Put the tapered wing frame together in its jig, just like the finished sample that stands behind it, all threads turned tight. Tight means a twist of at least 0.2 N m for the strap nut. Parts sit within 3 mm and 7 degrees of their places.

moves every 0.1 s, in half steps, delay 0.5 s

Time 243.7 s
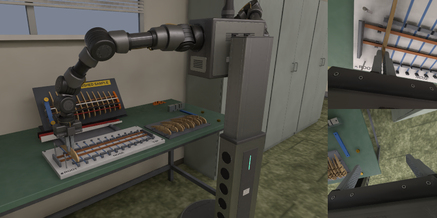C517 R603564713500600500578500562110e650460689 L393626497500600500577500564005e437509493

L495502508
L495502508
L495500506
L498504504
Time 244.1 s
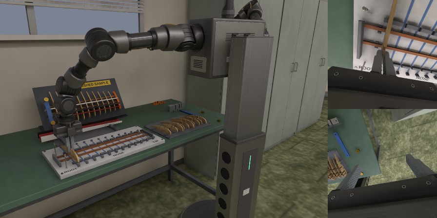C517 R603564713500600500578500562110e649460689 L393626497500600500576500564005e437510493

L500508502
L500512500
L500514500
L500514500
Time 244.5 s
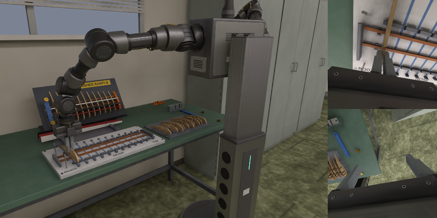C517 R603564713500600500578500562110e649460689 L393626498500600500576500565005e436510494

L500512500
hold
L500504502498500498500
hold
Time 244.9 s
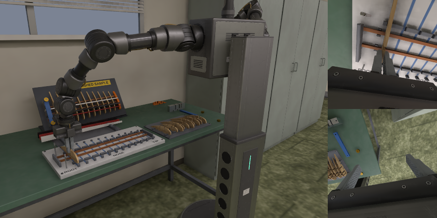C517 R603564713500600500578500562110e649460689 L392628499500600500576500564005e436511495

hold
hold
L500504500498500500513
hold
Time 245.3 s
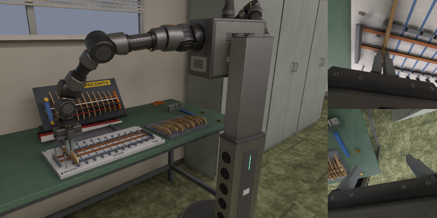C517 R603564713500600500578500562110e649460689 L392630499499600500576500565005e435512496

L500504500
hold
L500492500
L500478500
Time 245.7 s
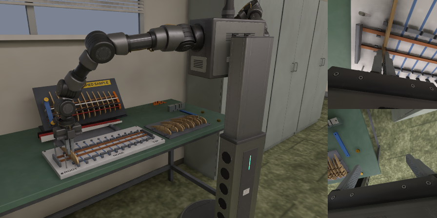C517 R603564713500600500578500562110e649460689 L392630499500600500576500565005e435512496

L509468507
L524468519
L547474537500500498503
L569486555
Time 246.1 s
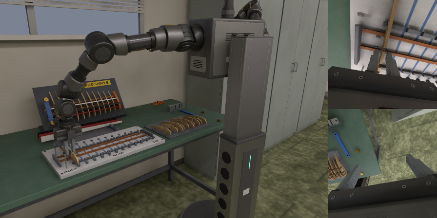C517 R603564713500600500578500562110e650460689 L392630499500600500576500564018e435513497

L583496571
L591500578500502500500
L591498576
L593498576
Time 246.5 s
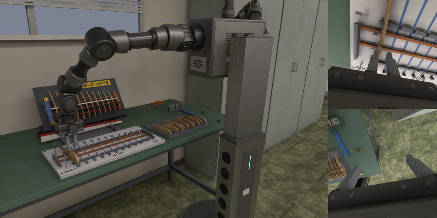C517 R603564713500600500578500562110e649460689 L395625501500600500576501565018e437509493

L591500576
L591500578
L589500575
L591500576
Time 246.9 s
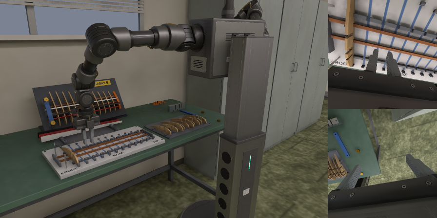C517 R603564713500600500578500562110e649460689 L412624515500600500577500564021e439506488

L591500578
L591500576
L593500578e466534577
L591498578e466536595
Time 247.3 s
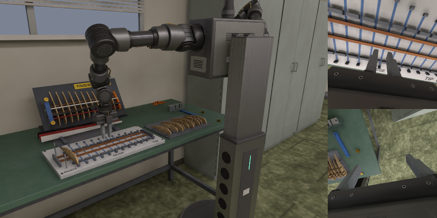C517 R603564713500600500578500562110e649460689 L430623530500600500577500564021e438507490

L587498577e469540609
L591500576500500500500e475548624
L593500576e481550643
L591498576
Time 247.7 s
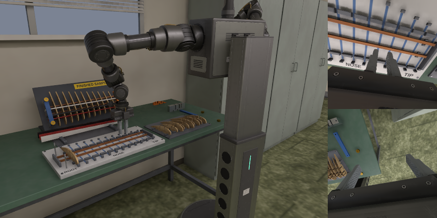C517 R603564713500600500578500562110e649460689 L448623545500600500577500564021e434512499

L591498578
L591500578500500500500
L593500578
L591500576e560528679
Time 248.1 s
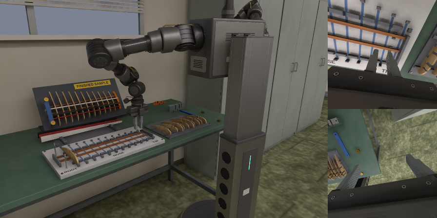C517 R603564713500600500578500562110e649460689 L466623560500600500577500564021e428520520

L593498576500500500500e574508678
L591498576e587494670
L591498576e594494646
L591500574e599486631
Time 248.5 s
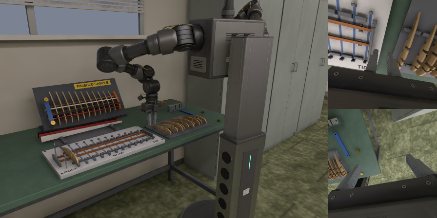C517 R603564713500600500578500562110e649460689 L485623576500600500577500564021e429530553

L593498576e603478617
L591498576e601482597
L583498569
L571498557
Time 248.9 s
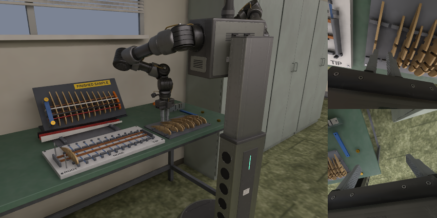C517 R603564713500600500578500562110e649460689 L503623591500600500577500564021e443533588

L552498543
L535500530
L518500516
hold
